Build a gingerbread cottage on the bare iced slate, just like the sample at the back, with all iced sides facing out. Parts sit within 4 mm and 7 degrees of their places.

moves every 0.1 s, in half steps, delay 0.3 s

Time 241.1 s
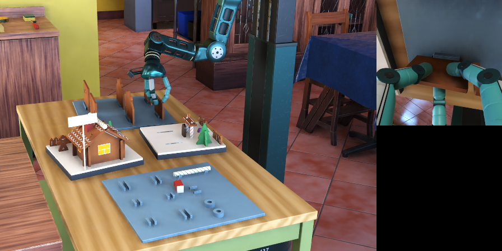C521 R471676773516596479521518596023t500481653i517510652m483510652e527636823

Rt500505500i496498500m504498500
Rt500505500i496497500m502499500
Rt500506500i496497500m500500499
Rt500504500i495497500
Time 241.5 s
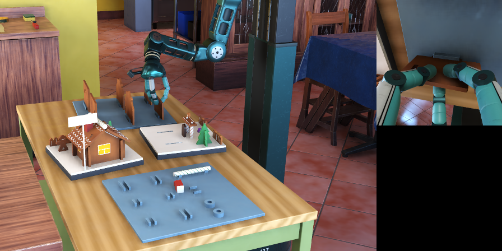C521 R471676773516596478521518596012t500487653i513507653m487508653e527636823

Rt500500499i495497499m500500499
Ri495497500
Rt500506497i496498497m506496497
Rt500511496i491495494m511494495
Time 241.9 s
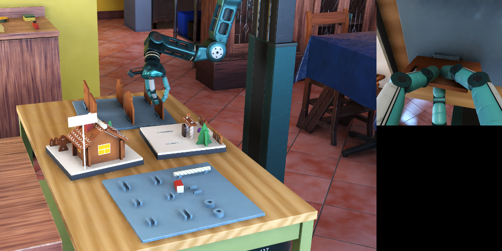C521 R471676773516596478521518596007t500491653i509505653m485509653e527636823

Rt500514494i487492490m515491492
R500490500
R500472500
R499464496503494509500
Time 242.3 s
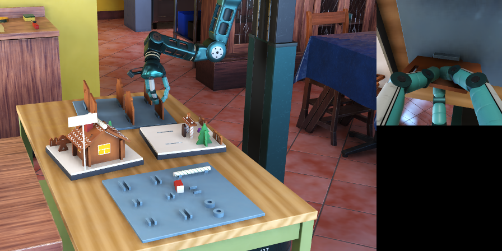C521 R471676773516596479521518596004t500493652i507504652m486508652e527636823

R500470487510484522500
R500476479517476532500
R498480474522470538500
R498482472521466540500
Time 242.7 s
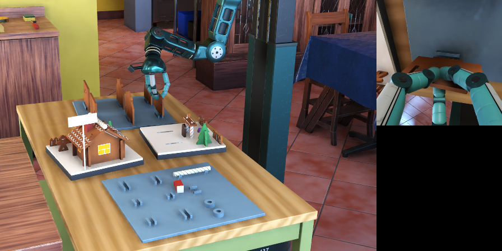C521 R471671772511597481517517597003t500493652i506504652m487508652e527636822

R498480472521464540500
R498482472522464538500
R497482470522464538500
R497482470522462536500
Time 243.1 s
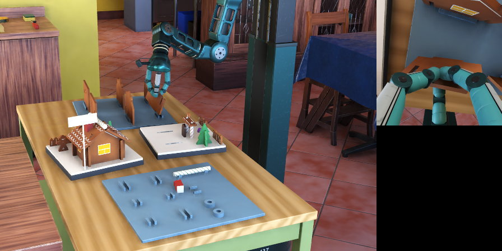C521 R470666767485599496491502600003t500493652i506504652m487508652e528636819

R497482468522460536500
R498482466521460534500
R500480466522460532500
R500482465524458532500
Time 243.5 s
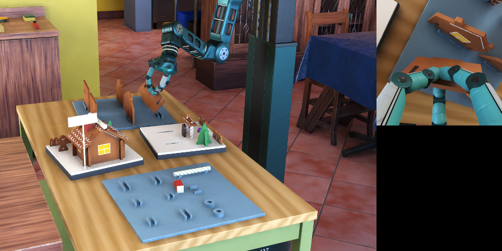C521 R468662760458590505466479591003t500493652i506504652m487508652e530635815

R501484463524458530500
R502484461523458528500
R502482459523456528500
R504484459525456529500
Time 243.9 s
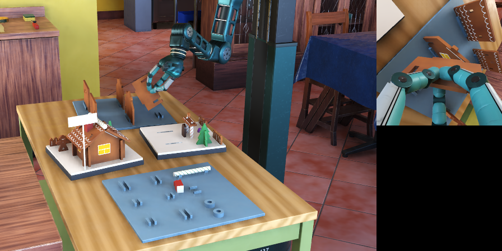C521 R468658753435576502448453571003t500493652i506504652m487508652e532635811

R506486460525456527500
R507486458523456526500
R507488456526454525500
R509490457526454523500
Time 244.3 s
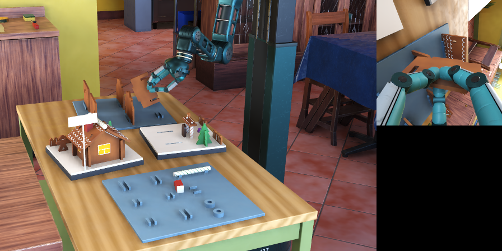C521 R468654743421561491441430541003t500493652i506504652m487508652e533635808

R511490457526454523500
R513492458526456523500
R514494456527456521500
R515496457529454521500
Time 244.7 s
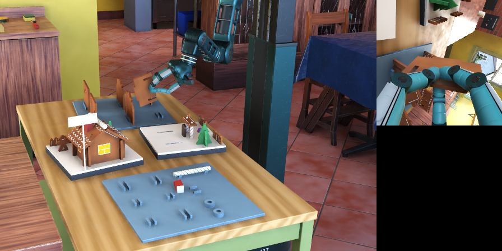C521 R469651733417549473447415506003t500493652i506504652m487508652e534634805

R517496459530454520500
R516500461530454518500
R517502459530454518500
R518502462530454518500
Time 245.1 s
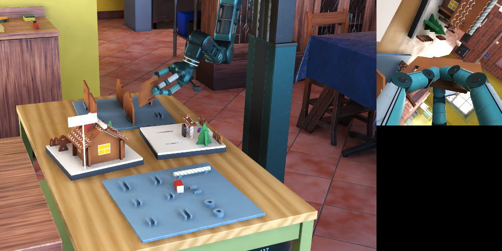C521 R473650723422544455466410472003t500493652i506504652m487508652e535633801

R519504464530456518500
R519506464530456518500
R519510466533456516500
R518510470533456514500
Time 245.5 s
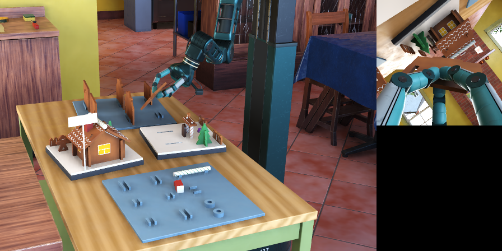C521 R477650714435546440493418444003t500493652i506504652m487508652e534631798

R519510472533456514500
R518514474535456515500
R518514474535456515500
R518514476536456513500
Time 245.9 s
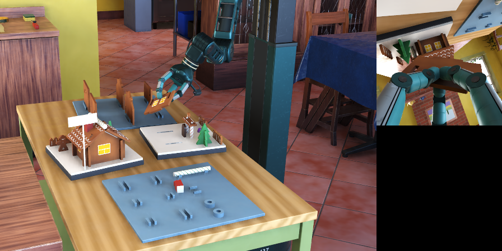C521 R481653707450555433524435428003t500493652i506504652m487508652e534629793

R515516479536458513500
R514518483536458513500
R515518486538460514500
R512518487538460514500
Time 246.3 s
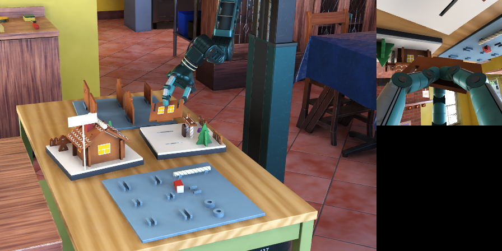C521 R486656701466569436554459427003t500493652i506504652m487508652e533626787

R510518488538460514500
R507518490540460512500
R507520492540460512500
R506520494540462512500
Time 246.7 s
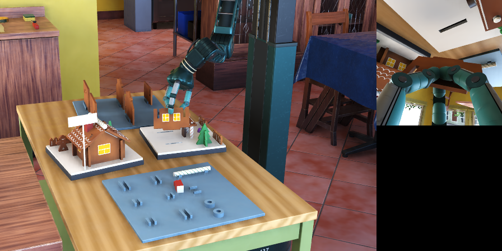C521 R488661698476583449578486440003t500493652i506504652m487508652e533622781

R503518497538466512500
R501514496532472510500
R501512498525478508500
R500508500515486505500
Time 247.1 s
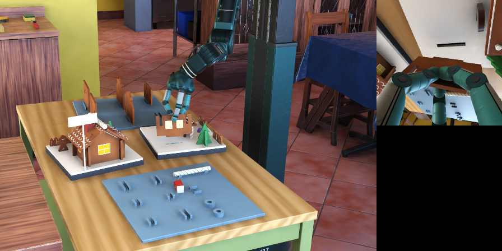C521 R490666697480594471593509465003t500493652i506504652m487508652e533616773

hold
hold
R496512505494502494500i488493492
R495522509491504489500t500510495i489494493m512493493
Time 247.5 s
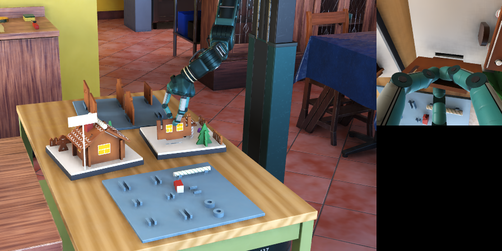C521 R490668697479596484596518481003t500493652i506504652m487508652e533611768

R496518507492502491500t500509495m512493494
R498510501497500497500i490494493
R499506502m511494494
R499502502i490494494
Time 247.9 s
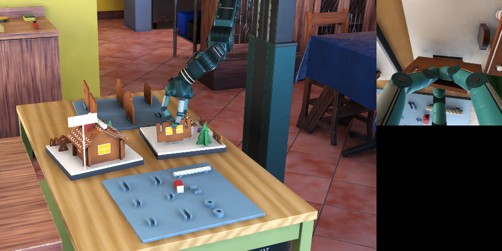C521 R489671698483597480597512478003t500493652i506504652m487508652e532613770

R499502504t500509496
R497500503i491495494
R496502501503500503500
R497504495506500508500
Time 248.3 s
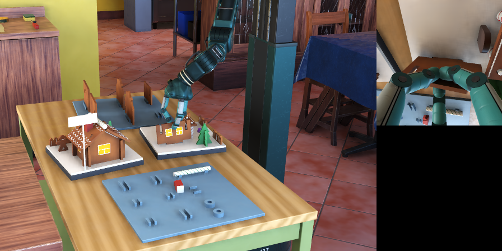C521 R489673699484597479597512479003t500493652i507504652m487508652e531614771

R505506491509500513500
R509508490510500514500m510494495
R508510494508500509500
R504512499
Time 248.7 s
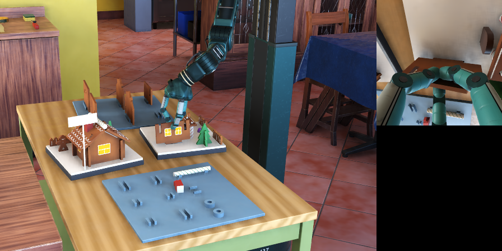C521 R489672698480596482596516479003t500494652i507504652m487508652e532612769

hold
Rt500508496
hold
hold
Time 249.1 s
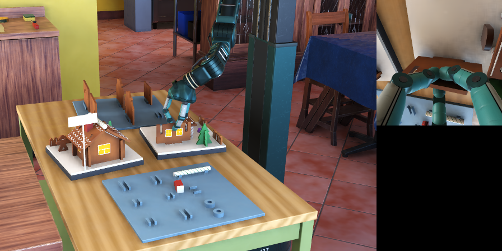C521 R490673697475596485595522479003t500494652i506504651m487508652e534608765

R501500502500500500500t500509495i489494494m512493494
R501488502t500510494i488493492m513492493
R502482501498502499500t500511494
R502478501
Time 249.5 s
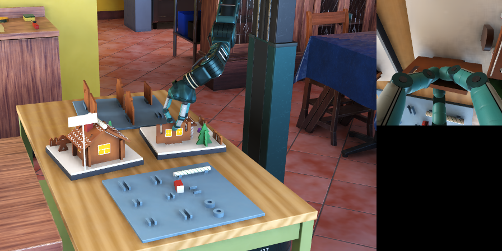C521 R490673697475596485595522479003t500494652i506504652m487508652e534608765

R501486502
hold
hold
hold
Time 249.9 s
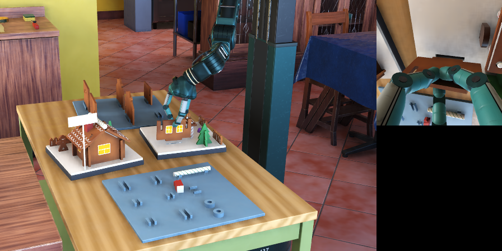C521 R490669697475595485595522478003t500494652i506504652m487508652e534610767

R499506502494500500500t500510494
R500510506487500502500t500510495i489494493m512493494
R500512508487500502500t500509495
R501510504489500503500i490494494m511493494
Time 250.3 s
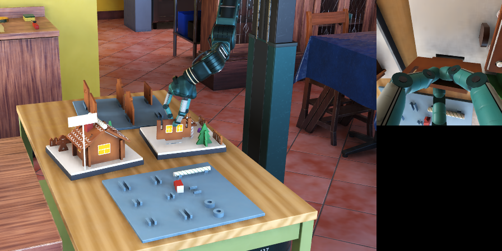C521 R490669697475595484595522478003t500494652i506504652m487508652e534610767

R499510502493500502500
R500508500
R499506502t500508496
R499504504i491495494m511494495
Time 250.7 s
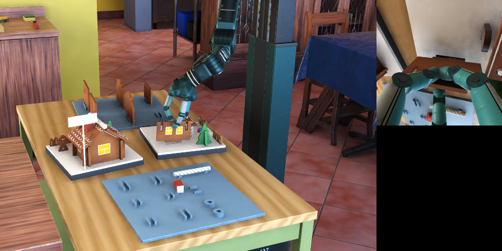C521 R490672698473593475595521476003t500494652i507504652m486508652e535616772

R500502506
R502504507
R504504501502500499500
R506504495507500496500
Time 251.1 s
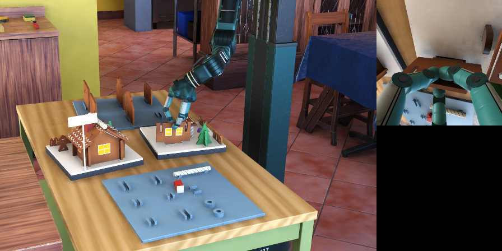C521 R490673699473593475595521476003t500493652i507504652m486508652e535617773

R503506490516500495500
R498504487518500495500
R497502489511500497500
R497504495
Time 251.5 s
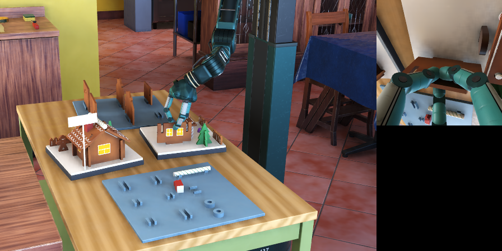C521 R491674699475594479595520477003t500493652i507504652m486508652e535616772

hold
hold
hold
hold
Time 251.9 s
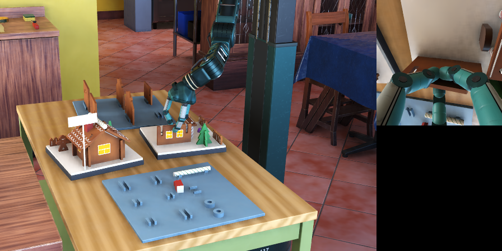C521 R490674697476596486595520478003t500493652i507504652m486508652e533608765

Rt500504498i495497497m505497497
Rt500499500i499500500m501500500
Ri501500500m499500500
Rt500498500i502501500m499501500
